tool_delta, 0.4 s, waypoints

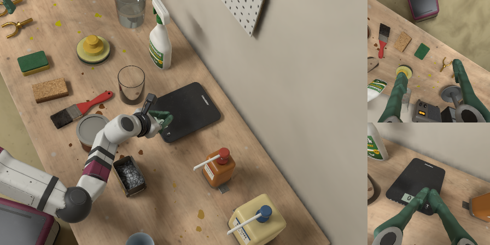R 32 1186 666, 61 59 52, 65 0 -76, 0. L -488 987 917, 0 100 0, -97 0 26, 100. Camera 1293, 6 87 48, 100 -7 0

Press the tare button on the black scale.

R453512536505501496501 L500500500
